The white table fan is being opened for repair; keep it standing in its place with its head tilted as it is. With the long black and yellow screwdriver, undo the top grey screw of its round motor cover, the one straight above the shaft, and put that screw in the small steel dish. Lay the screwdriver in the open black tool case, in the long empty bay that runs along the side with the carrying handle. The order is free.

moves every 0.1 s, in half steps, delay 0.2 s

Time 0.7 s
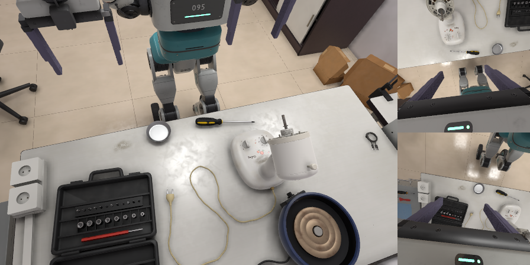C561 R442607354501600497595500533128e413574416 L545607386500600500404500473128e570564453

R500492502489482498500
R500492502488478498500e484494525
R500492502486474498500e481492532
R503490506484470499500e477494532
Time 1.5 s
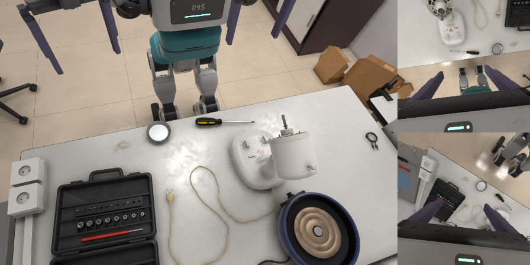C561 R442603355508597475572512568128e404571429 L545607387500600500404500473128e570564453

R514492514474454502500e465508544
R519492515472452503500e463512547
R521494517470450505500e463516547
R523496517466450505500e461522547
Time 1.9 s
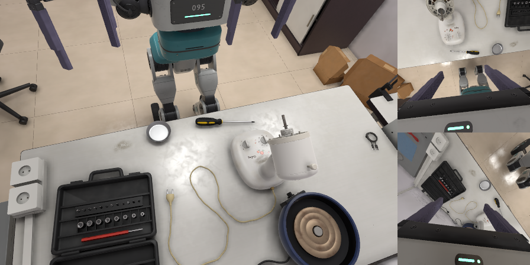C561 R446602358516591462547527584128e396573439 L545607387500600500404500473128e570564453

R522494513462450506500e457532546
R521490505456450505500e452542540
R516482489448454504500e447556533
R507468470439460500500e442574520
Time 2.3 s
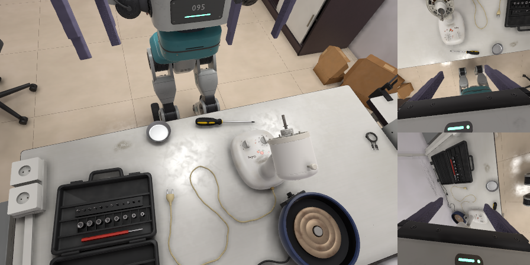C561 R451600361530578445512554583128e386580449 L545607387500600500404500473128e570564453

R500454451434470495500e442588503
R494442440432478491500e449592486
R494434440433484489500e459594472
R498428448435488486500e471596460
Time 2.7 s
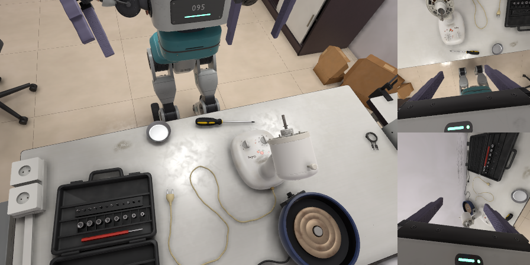C561 R451589349550537422497591541128e374599450 L545607387500600500404500473128e570564453

R503424457435490484500e482596452
R511420470435490484500
R517420481437490484500
R520426487440490481500e513584433
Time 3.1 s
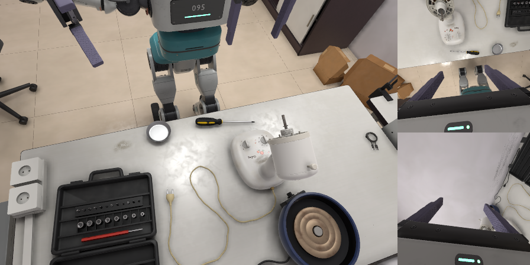C561 R452574341558496419505600498128e369620440 L545607387500600500404500473128e570565453

R520438489444492481500e522580425
R522454486452492479500e531568430
R528470485461490482500e538558433
R534490482467488487500e542552436
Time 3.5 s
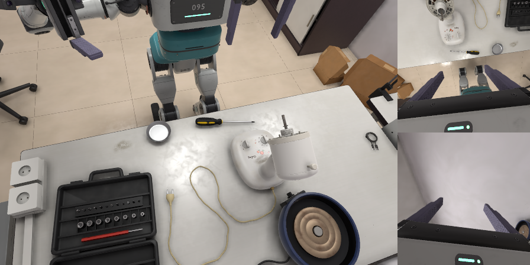C561 R457560339560455434521589459128e374636425 L545607387500600500404500473128e570564453

R546510482472486490500e544546444
R562526484475484496500e546540446
R584542492478480504500e550536447
R603560499482476511500e553532451
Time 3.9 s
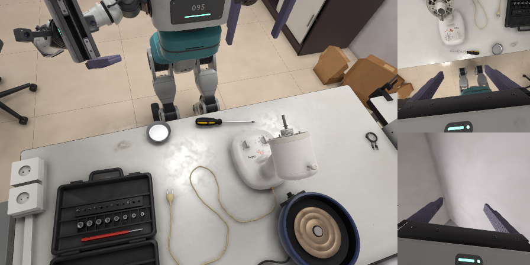C561 R470562335563437455533574442128e383647412 L545607387500600500404500473128e570564453

R617572509482474515500e553528455
R629586521483472521500e554520457
R637598532484470529500e554518461
R641610544487468534500e555512463
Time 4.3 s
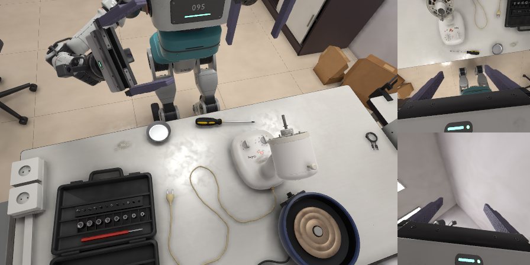C561 R493577337576440476536571440128e396653401 L545607387500600500404500473128e570564453

R641624554488466538500e555510467
R636634563487466543500e556504469
R627642570487466547500e558500470
R614648579486466549500e560496470
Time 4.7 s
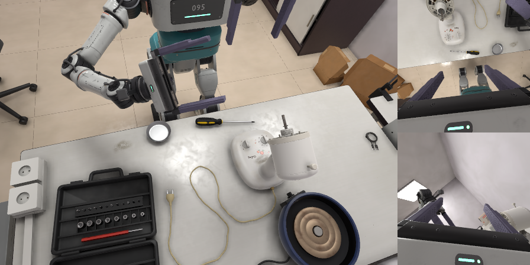C561 R528608351594467507530575441128e409656393 L545607387500600500404500473128e570564453

R601650583484466551500e560492472
R587648583482468554500e561486474
R570642582478470552500e561480476
R553636578474470553500e563474478
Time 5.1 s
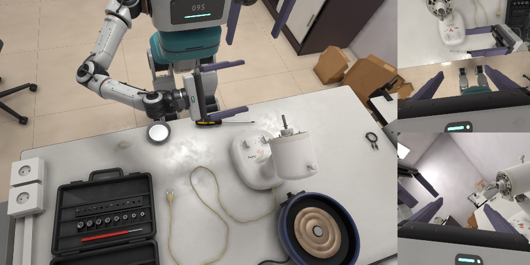C561 R548637368595502530518577439128e423655387 L545607386500600500404500473128e570564453

R538628571472472553500e564470479
R524618559468474550500e562464482
R510606547463476549500e559462486
R500592535461478547500
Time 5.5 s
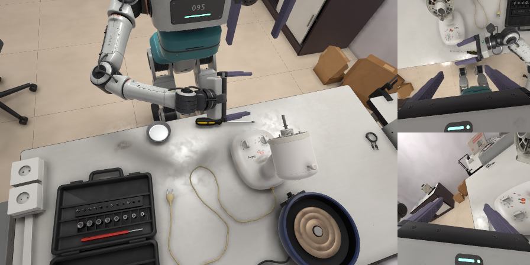C561 R557669385574550545503564423128e437649383 L545607387500600500404500473128e570565453

R491580520460478543500
R485568505460480539500
R481554493459484535500
R479540485463486532500
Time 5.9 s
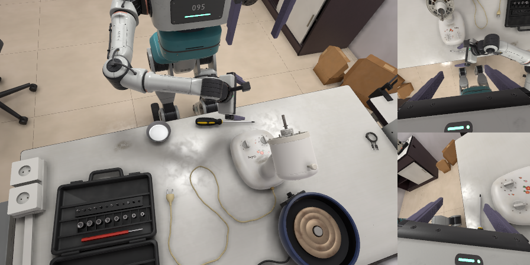C561 R556685388549579536500541409128e450639381 L545607387500600500404500473128e570564453

R481530481466488528500
R482520479469490523500e533474503
R484512478473492521500
R487508480478494516500
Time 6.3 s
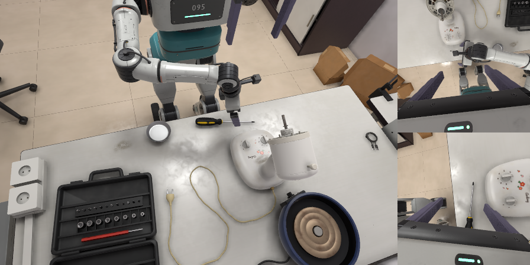C561 R551692384526596513503513401128e458631382 L545607387500600500404500473128e570564453

R489506484482496513500
R492502487487498508500
R496500490493498505500
hold
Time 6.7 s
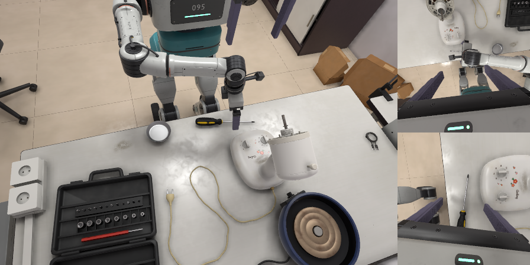C561 R549693380517598502505501400128e462627383 L545607387500600500404500473128e570564453

R500500500
hold
hold
R500500500500500500460
R500500500500500500460
R500500500500500500460
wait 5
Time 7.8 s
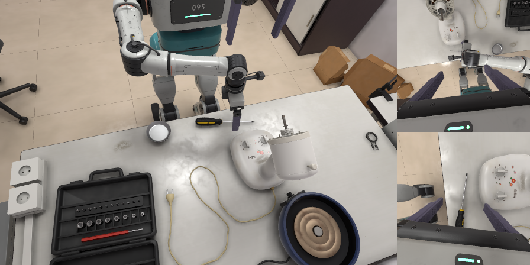C561 R549693380516599501506500400128e462627383 L545607387500600500404500473128e570564453

R500500500500500500460
R500500500500500500460
R500500500500500500471
hold
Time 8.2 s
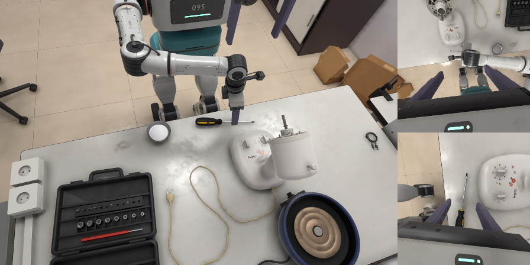C561 R549693380516599501506500400049e462627383 L545607387500600500404500473128e570564453

hold
R500508500
R500518500
R500532500
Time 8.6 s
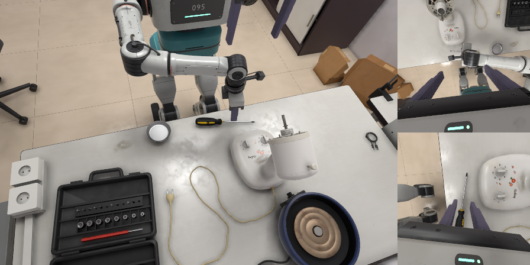C561 R549694380516599501506500400040e462627383 L545607387500600500404500473128e570564453

R500542502
R500548502
R500548500
R500540500
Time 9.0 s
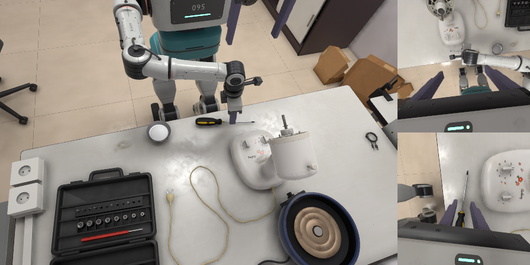C561 R549703380516599501506500400040e463632383 L545607387500600500404500473128e570564453

R500530500
R500518500
hold
hold
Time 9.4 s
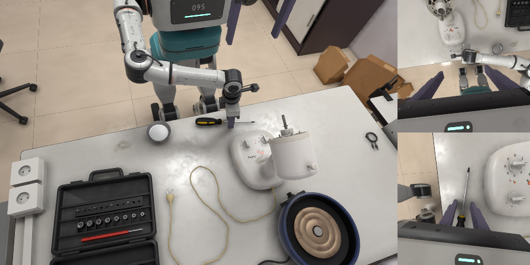C561 R549710380516599501506500400040e463635383 L545607387500600500404500473128e570564453

R500500500500500500460
hold
hold
hold
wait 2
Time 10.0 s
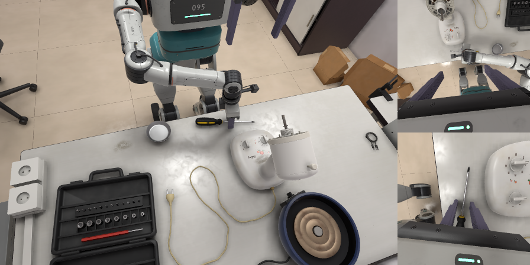C561 R549710380516599501506500400005e463635383 L545607387500600500404500473128e570564453

hold
hold
R500476500
R500450500500502500500
R498428498504508499500
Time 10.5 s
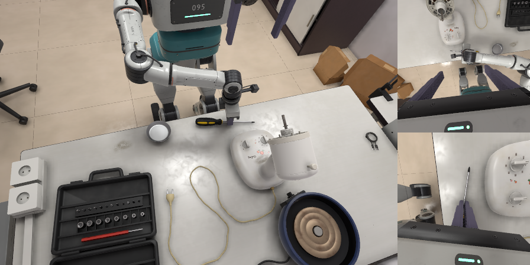C561 R549708380517599501506500400005e463634383 L545607386500600500404500473128e570564453

R496416499510516496500
R494424499515524495500
R494440499517528495500 L500500500500500500460
R493454497519530495500 L501502504495504497460
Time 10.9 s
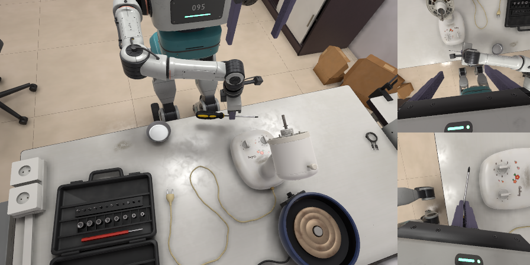C561 R548691380519598505494507400005e460627382 L545607387500600500404500473128e570564453

R493458497519530495500 L499504508491510493460e514490524
R494460499517530495500 L498502514484516490460e526488532
R495460497518530497500 L499504516482520487470e533488539
R495460497519530495500 L499504516479522485500e533490539
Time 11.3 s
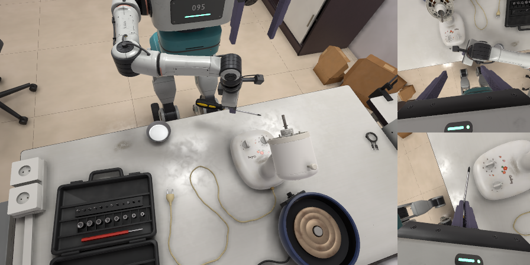C561 R546681379526596514471521407005e455626381 L545608388504600493402503480088e573562458

R493460495517530495500 L497504517479522485500e534494535
R493460497517530495500 L497502517480522487500e535498531
R495460497517530495500 L497502517480522487500e537500528
R495460497517530495500 L497504517482522487500e536504524
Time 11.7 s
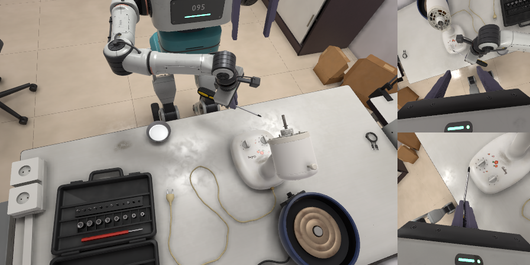C561 R545672378534592520452535420005e450624381 L544608392513596476401512495064e581561466

R495460495519530495500 L497504517482522487500e536506520
R495460495519530495500 L497502517480522487500e535508517
R495460495517530495500 L495502517479522485500e535510515
R495460497517530495500 L495502517481522485500e532512511
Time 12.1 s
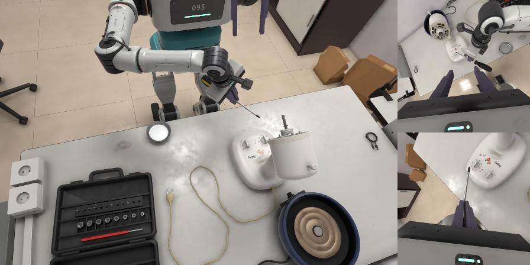C561 R544664377542588524438547437005e445623381 L543609395517590460403522508064e589562471

R495458495519530495500 L495502517482522487500e534514507
R495458493519530495500 L495502519482522487500e533516505
R495460495517528495500 L495502519482522487500e531516503
R495460495517528495500 L495502517479520485500e528516499
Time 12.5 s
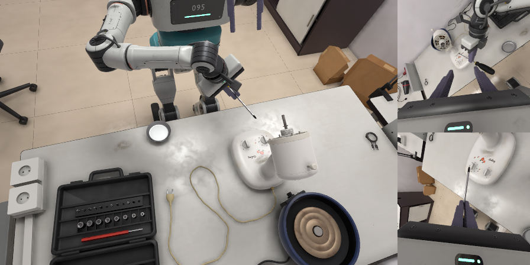C561 R543655376551582524428557460005e439621381 L542609399518581444408535520064e596565473

R495460493519530495500 L493502517479520485500e528518497
R495460493519530495500 L493502517482522487500e528520495
R495458493517530495500 L493500519482522487500e528520495
R495458493517530495500 L493502519481522485500e526518496
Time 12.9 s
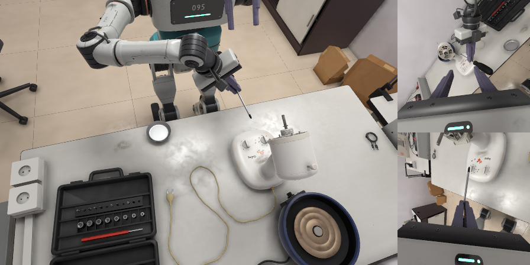C561 R542646375560577523424563486005e434619382 L540610403516568429417549528064e602569473

R495460493519530493500 L491502520479522485500e523516502
R493460493519530493500 L491500518480522487500e523516502
R493460493517528495500 L491500518482520487500e522518496
R497468492513522496500 L494502515486516488500e516514497
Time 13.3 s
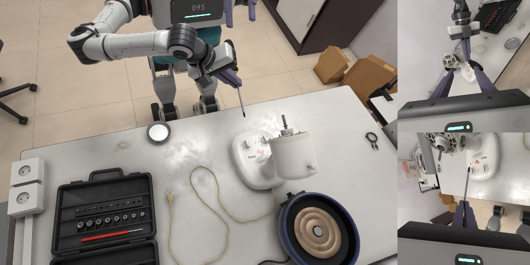C561 R541636373569570517428567517005e428617384 L538610408508552415430564533064e608573473

R497478494510516498500 L496500511490512491500
R498488498506510499500 L497500507495506497500
hold
hold
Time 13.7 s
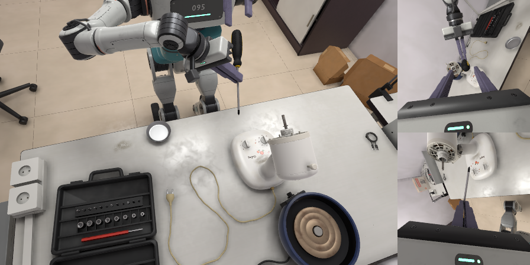C561 R540631372572568513432567531005e425614385 L537610411503545411438571533064e610575473

hold
L500506488
L500512476
L502520461
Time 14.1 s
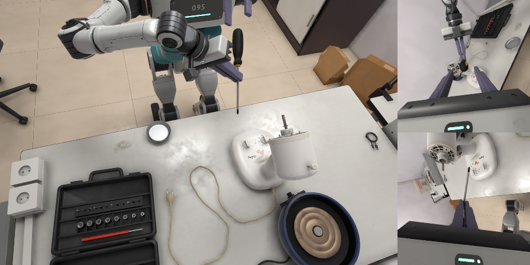C561 R540631372573568513432567531005e425615385 L537610410503545411438571533064e610575472

L502524453
L502526449500502500500
L502526449
L502526449
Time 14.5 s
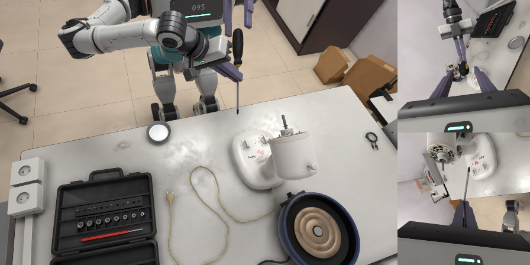C561 R540631372573568513432567531005e425615385 L538615400503545411438571534064e611578466

L500524449e495510472
L501520459e495508481
L502514473
L500508486
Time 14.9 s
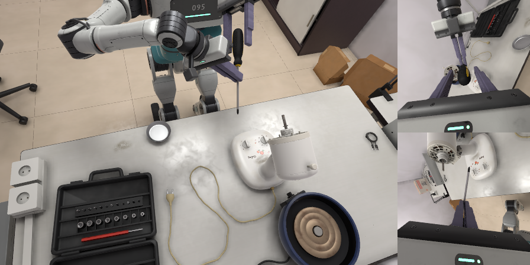C561 R540631372573568513432567531005e425614385 L538621389503545411438571534064e610581460

hold
hold
L500498502500500500460
L500498502500500500460
L500500500500500500460
